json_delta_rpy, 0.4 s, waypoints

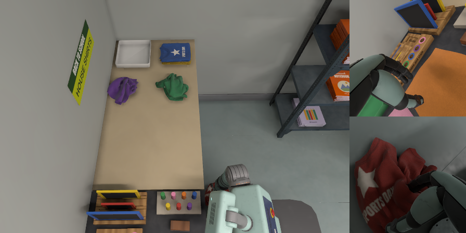R 189 -318 78, 48 2 -88, -87 -15 -48, 70, tips 13 -2 105, 18 81 105, 3 80 105. L 455 199 971, 0 -1 -100, -97 26 0, 35, tips 13 -15 105, 18 -63 106, 4 -63 105. Base. Camera 474 170 2129, 1 -52 -86, -100 0 -1

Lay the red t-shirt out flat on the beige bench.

{"right": {"position": {"x": 1.8, "y": 0.0, "z": -0.1}, "rotation": {"roll": 0.0, "pitch": 0.0, "yaw": -0.1}, "grip": 0.77, "thumb": {"thumb_x": 0.0, "thumb_y": 4.0, "thumb_z": 0.0}, "index": {"index_x": 0.0, "index_y": -4.0, "index_z": 0.0}, "middle": {"middle_x": 0.0, "middle_y": -5.0, "middle_z": 0.0}}, "left": {"position": {"x": 0.0, "y": -0.1, "z": 0.0}, "grip": 0.44, "thumb": {"thumb_x": 0.0, "thumb_y": 0.3, "thumb_z": -0.2}, "index": {"index_x": 0.0, "index_y": -0.4, "index_z": -0.1}, "middle": {"middle_x": -0.3, "middle_y": 0.0, "middle_z": 0.0}}}
